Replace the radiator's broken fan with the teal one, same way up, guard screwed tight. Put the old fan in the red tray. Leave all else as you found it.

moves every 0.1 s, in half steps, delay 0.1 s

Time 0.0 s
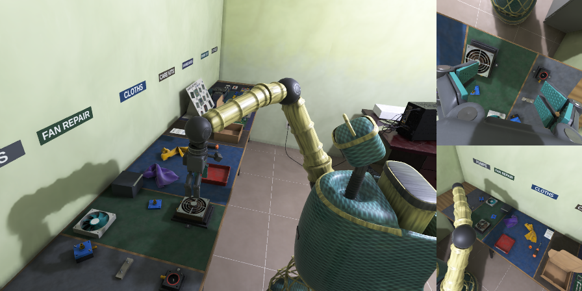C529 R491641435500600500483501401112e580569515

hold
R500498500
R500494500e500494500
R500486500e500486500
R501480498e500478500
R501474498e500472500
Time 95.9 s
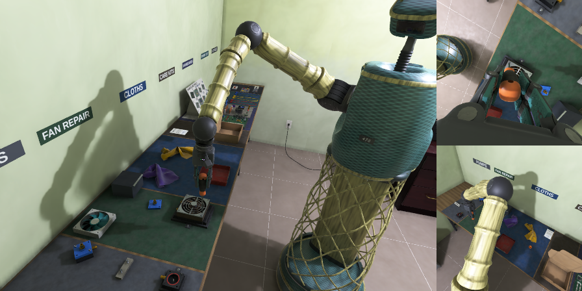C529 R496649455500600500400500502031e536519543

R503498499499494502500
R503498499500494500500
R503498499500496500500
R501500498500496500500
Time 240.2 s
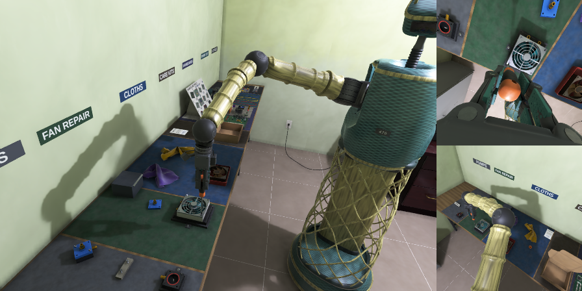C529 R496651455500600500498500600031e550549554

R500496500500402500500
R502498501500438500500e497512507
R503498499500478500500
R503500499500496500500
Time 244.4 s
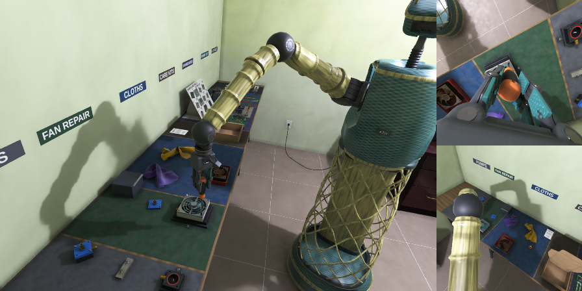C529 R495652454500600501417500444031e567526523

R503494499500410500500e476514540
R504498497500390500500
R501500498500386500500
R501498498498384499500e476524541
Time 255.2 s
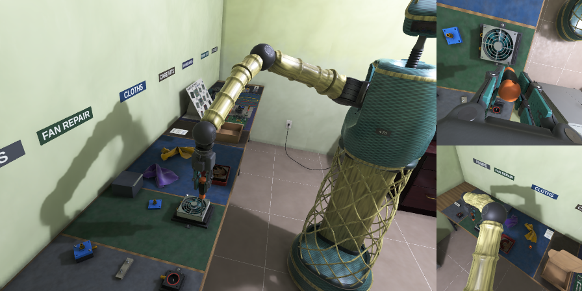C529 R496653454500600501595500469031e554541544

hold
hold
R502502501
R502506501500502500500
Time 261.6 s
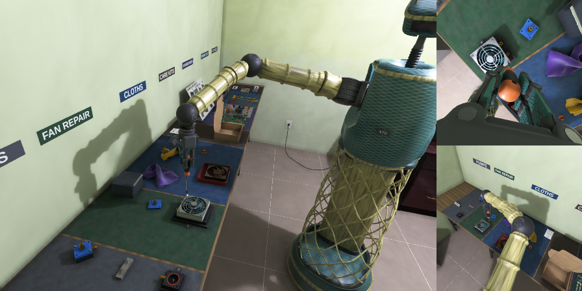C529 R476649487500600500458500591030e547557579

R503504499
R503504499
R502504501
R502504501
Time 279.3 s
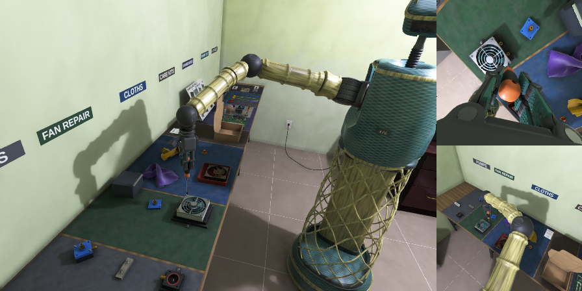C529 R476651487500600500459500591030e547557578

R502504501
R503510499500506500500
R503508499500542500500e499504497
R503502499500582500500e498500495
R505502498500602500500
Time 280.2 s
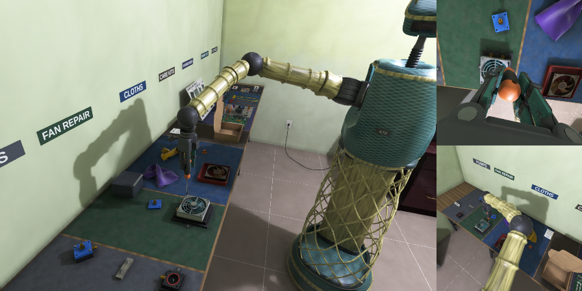C529 R477652487500600500545500589031e547554577

R502504496500606500500e502488487
R502504496500606500500
R499504497498604499500
R499504497498604499500e504484487
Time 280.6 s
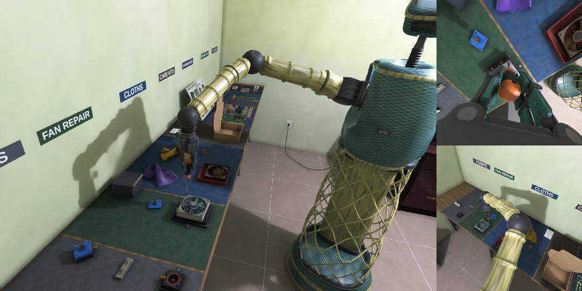C529 R477652486500600500595500532031e548551574

R499504497500606500500
R499504497500610500500e503486484
R499504497500610500500
R498504499500610500500e504484482
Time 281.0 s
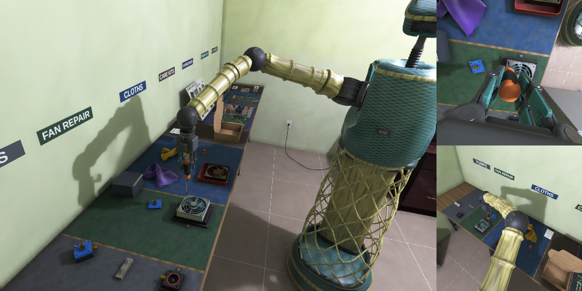C529 R477652486500600500589500455030e549547570

R500504500500610500500
R500504500500610500500
R500504500501610498500e506480474
R498504499501610498500
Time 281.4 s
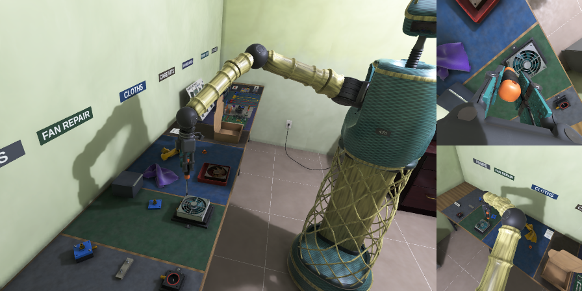C529 R476652486500600500528500404030e550543566

R500504500501610498500e508482475
R502504501500610500500
R502504501500610500500
R502504501500612500500e510480469
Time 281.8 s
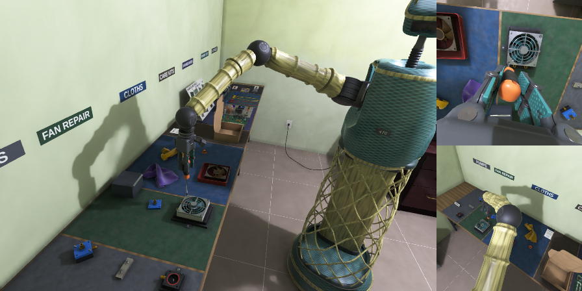C529 R476652486500600500449500414030e552538560

R502504501500590500500
R502504501498546499500
hold
hold
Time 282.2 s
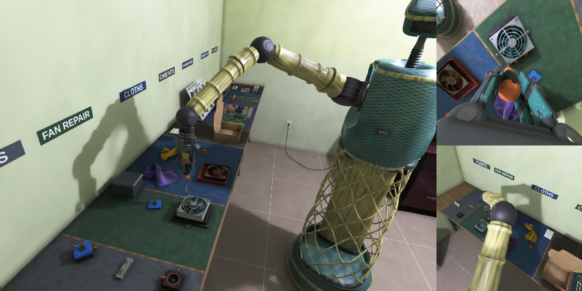C529 R476652487500600500409500459030e554534555

R501496498500498500500
R503488499500490500500
R501488498500452500500
R503492499500410500500e489520532
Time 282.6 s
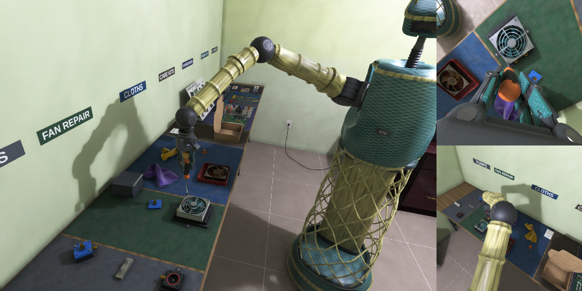C529 R475651486500600500410500457030e554534556

R504498497500390500500
R502500496500388500500
R502498496500390500500e491524529
R504498497500392500500
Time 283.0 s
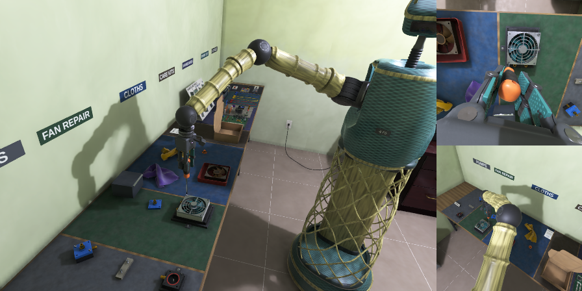C529 R476651486500600500462500407030e552538561

R507498499500390500500
R505498498499390502500e491524527
R505496498500390500500
R504498500500390500500
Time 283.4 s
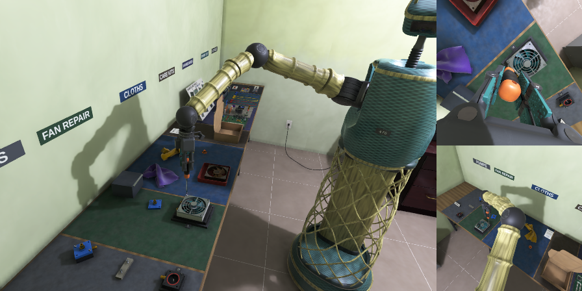C529 R476651485500600500541500409030e550543567

R504498500500390500500e494522522
R506498501500390500500
R504498502500392500500
R504498502500394500500e497516516
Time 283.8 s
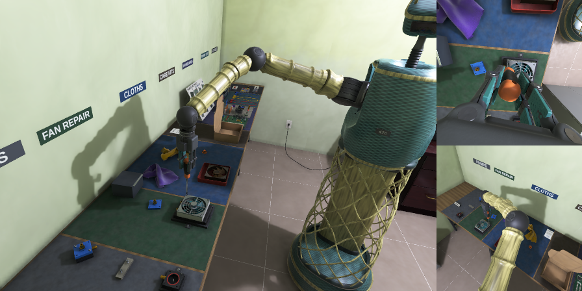C529 R477651486500600500595500468030e549548571

R503498504500394500500
R504498502499394502500e494520517
R504498502499394502500
R503498504500396500500
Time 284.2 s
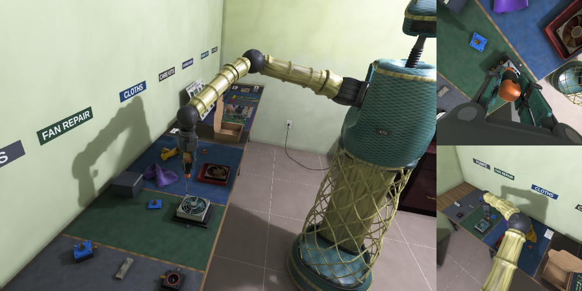C529 R477651486500600500590500545030e548551575

R501496503500396500500e497516512
R502498501500396500500
R501500503500396500500
R499498502500394500500e498514508
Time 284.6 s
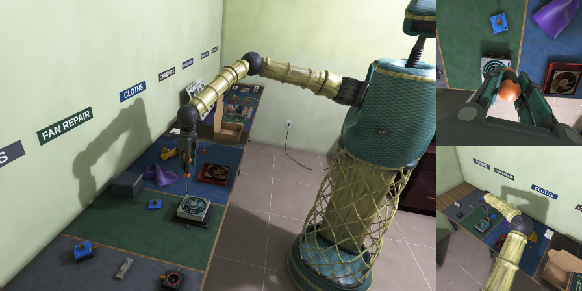C529 R477651487500600500532500595030e547554577

R499496502500396500500
R500496500499418502500
R500498500499458502500
R503498499
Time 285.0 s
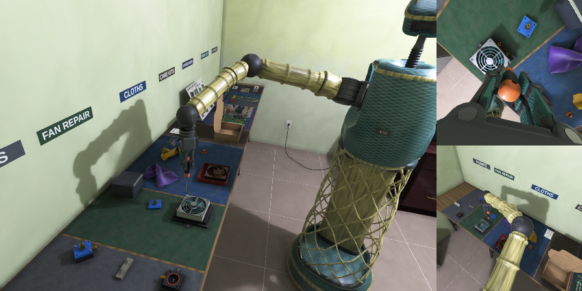C529 R476651487500600500462500593030e547557579

hold
hold
hold
R503506499
R503512499500508500500e497514501
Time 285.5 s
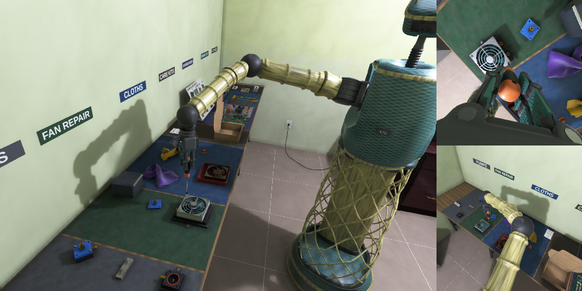C529 R477651487500600500458500591030e547557579

R503510499500544500500
R503504499500582500500
R503504499500600500500
R504504497501604498500e503488493
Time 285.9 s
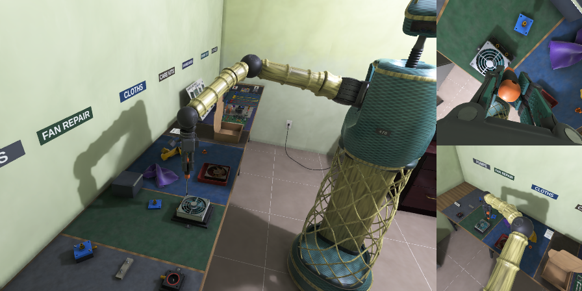C529 R477652487500600500487500599030e547557578

R504504497501606498500
R504504497500606500500
R504504497498606499500e501492494
R502504496500606500500
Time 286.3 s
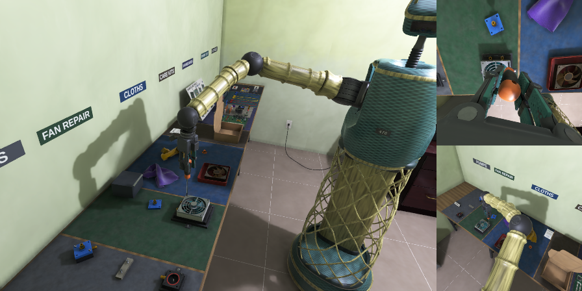C529 R477652487500600500560500580030e548553576

R500504496498606499500
R499504497498606499500e502484486
R499504497498606499500
R499504497500608500500e502488486
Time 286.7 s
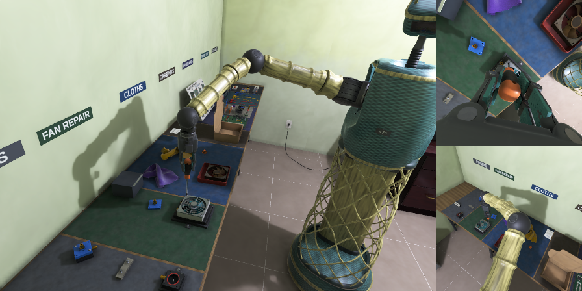C529 R477652486500600500599500514030e548550573

R499504497500610500500
R498504499500610500500
R498504499500610500500e505482480
R500504500500612500500
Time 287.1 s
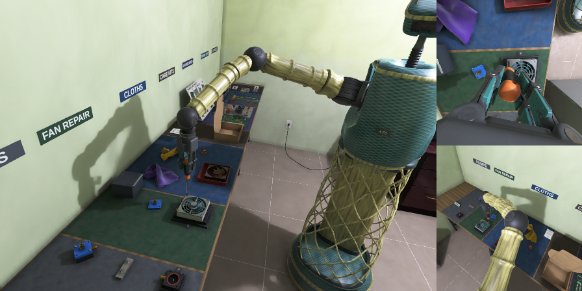C529 R477652486500600500579500439030e549547569

R499504502498612499500
R499504502499610497500e507480477
R500504500501610498500e505486476
R500504500501612498500
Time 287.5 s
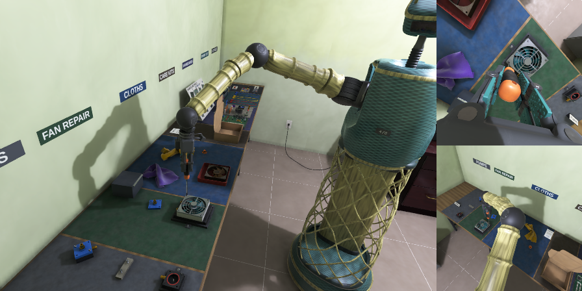C529 R476652486500600500510500401030e551542565

R501504503499612497500
R501504503498612499500e509478473
R502504501500614500500
R502504501500590500500
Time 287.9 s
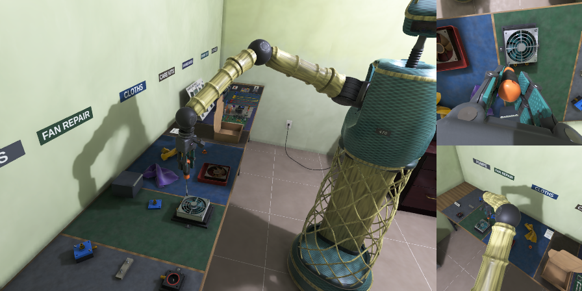C529 R476652486500600500434500425030e553537559

R502504501500546500500e504494491
hold
R501504503498502499500
hold
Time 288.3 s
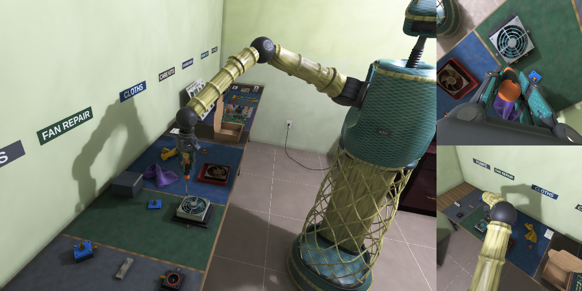C529 R476652486500600501409500457030e554535555

R503500499
R503492499
R501488498500474500500
R501490498498430499500
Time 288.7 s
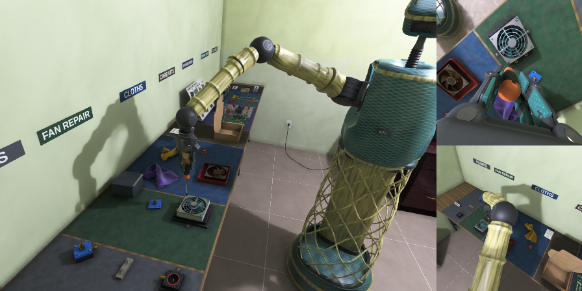C529 R476652487500600500409500458030e554534556

R503496499500398500500e487524531
R501498498500390500500
R502498496500392500500
R504498497499392502500e489526528
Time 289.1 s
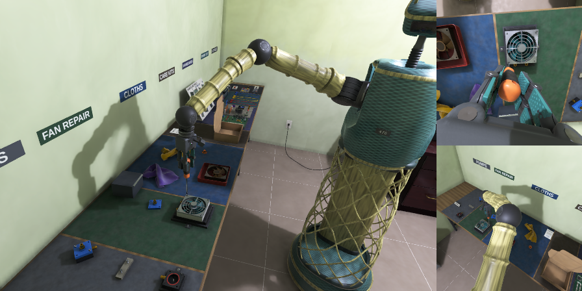C529 R476651486500600500453500411030e552538561

R506498496499390502500
R507498499500390500500
R505496498500390500500e491524522
R504498500500392500500
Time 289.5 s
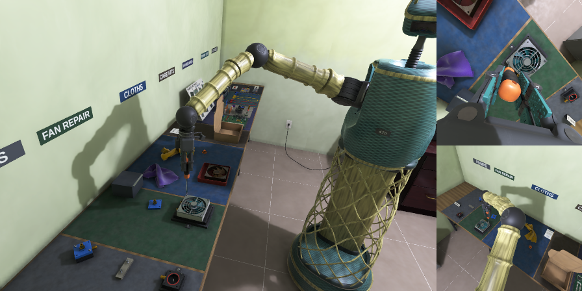C529 R476651486500600500532500405030e550543566

R504500500500392500500
R504498500499390502500e495518520
R506498501499390502500
R505498503500392500500e495522520
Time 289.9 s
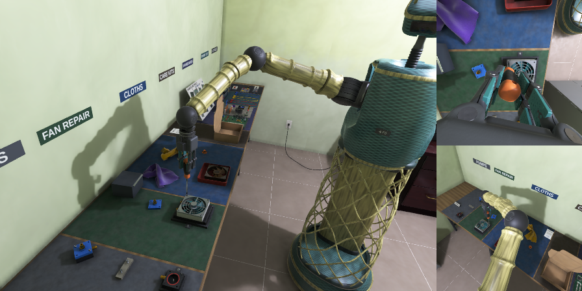C529 R477651486500600500591500458030e549547571

R504498502500396500500
R501498503500396500500
R502496501499396502500e497516516
R503498504499396502500
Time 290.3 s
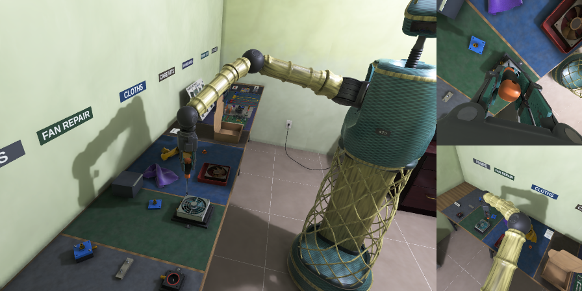C529 R477651486500600500594500535030e548551574

R503498504500396500500
R502498501500396500500e497516510
R502498501500396500500
R501498503500396500500
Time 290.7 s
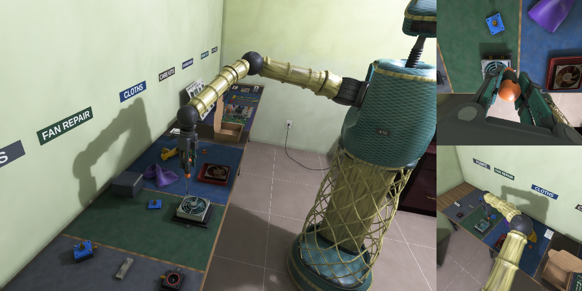C529 R477651487500600500542500591030e547554577

R499496502499396502500e497514510
R499498502499402502500
R501498503500438500500
R503498499500478500500
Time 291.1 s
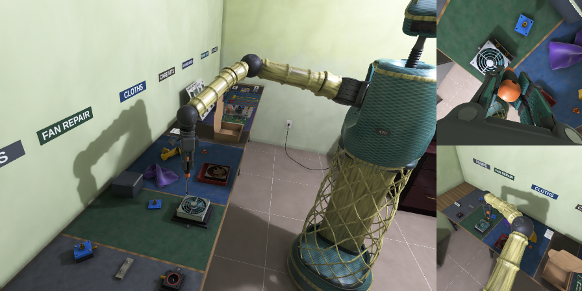C529 R477651487500600500468500595030e547557579

hold
hold
hold
hold
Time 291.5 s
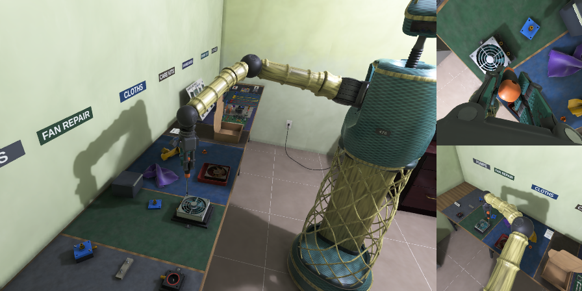C529 R477651487500600500459500591030e547557579

R500498500
hold
R500506500
R503512499500506500500
R503508499500542500500
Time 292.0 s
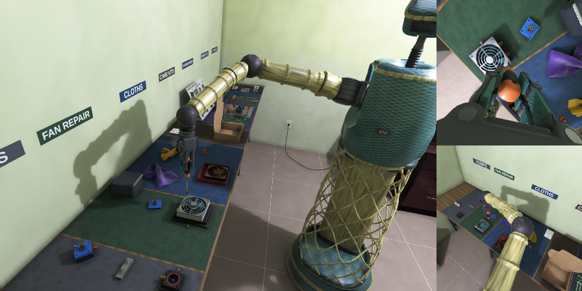C529 R476652487500600500459500591030e547557579

R504504497502582501500e502496496
R504504497502602501500
R504504497500606500500
R503504499500606500500
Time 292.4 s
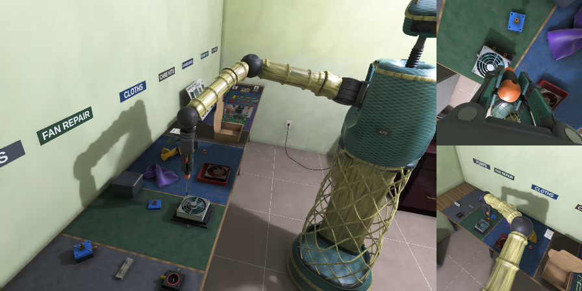C529 R477652487500600500507500600030e547557577

R502504496500606500500e502490492
R502504496500606500500
R500504496500604500500
R500504496500604500500e503484484
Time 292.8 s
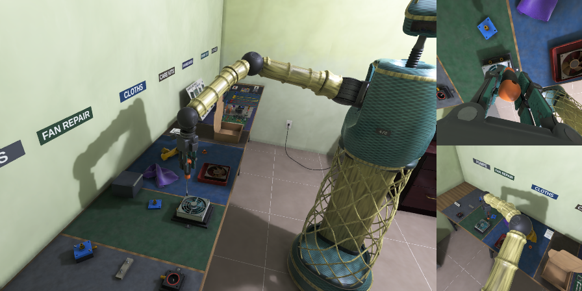C529 R477652487500600500576500565030e548553575

R500504496500606500500
R499504497500606500500e503488488
R499504497500608500500
R498504499500610500500e502486486
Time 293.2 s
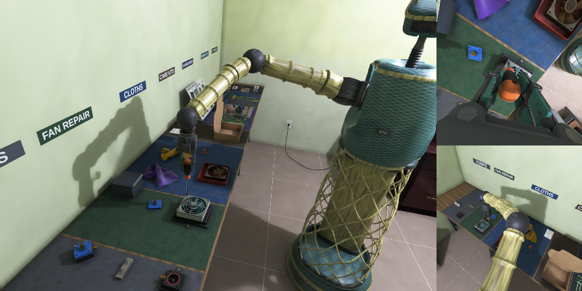C529 R477652486501600500600500494030e548550572

R498504499500610500500
R498504499500610500500
R498504499502612501500e506482478
R498504499502612501500
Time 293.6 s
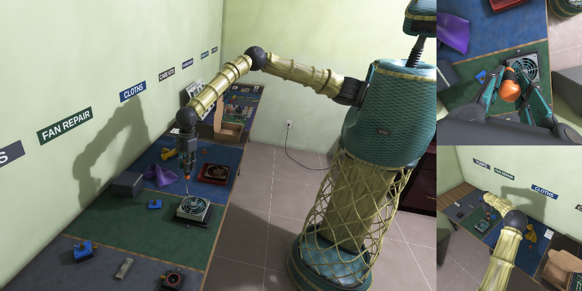C529 R476652486501600499564499423030e549546568

R497504501502610501500
R499504502500610500500e507478477
R499504502500610500500
R501504503500610500500e508478475
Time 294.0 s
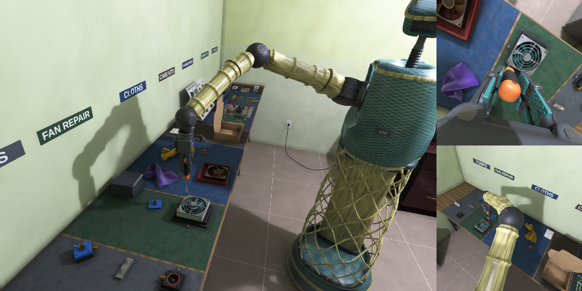C529 R476653486500600500488500401030e551541564

R501504503500612500500
R502504501500614500500e510476469
R502504501502590501500
R503504499500544500500
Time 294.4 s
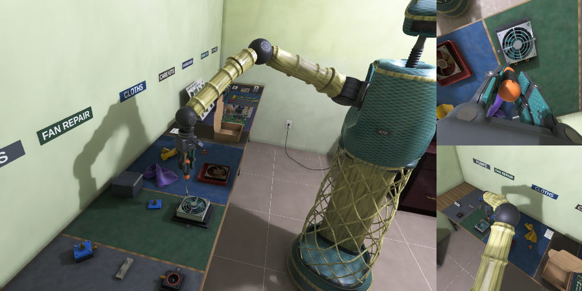C529 R475653487500600500419500442030e553536558

R500504500500512500500
R500504500500502500500
hold
hold
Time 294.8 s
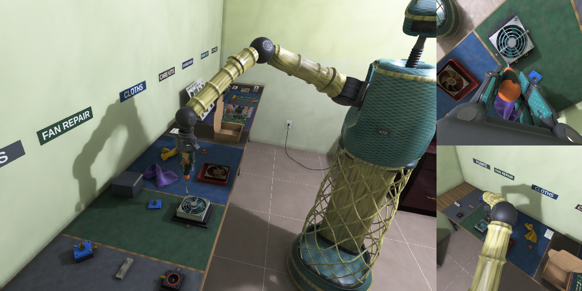C529 R475653487500600500409500459030e554535556

R503496499
R502490501500492500500
R501488498500452500500
R502492496500410500500e490522531
